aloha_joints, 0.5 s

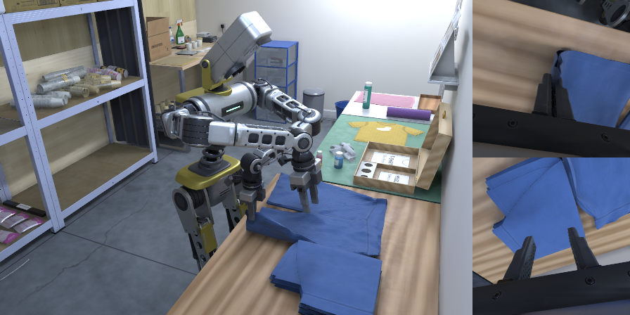R joints 108 29 -112 87 -81 69 -131, 536 -124 236, 20 6 -98, -12 99 4, 46. L joints 81 -8 -106 93 80 -76 120, 296 -114 85, 0 -1 -100, -28 96 -1, 3. Torso joints 465. Base. Camera 1065 -1020 893, -61 66 -44, 74 67 -3
[1.411, -0.134, -1.845, 1.619, 1.388, -1.324, 2.086, 0.02, 1.877, 0.510, -1.947, 1.516, -1.420, 1.204, -2.290, 0.42, 0.465, 0.000, 0.000, 0.000]

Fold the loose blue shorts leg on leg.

[1.468, 0.064, -1.825, 1.904, 1.383, -1.357, 2.162, 0.00, 1.773, 0.325, -1.936, 1.311, -1.486, 1.115, -2.358, 0.42, 0.465, 0.000, 0.000, 0.000]
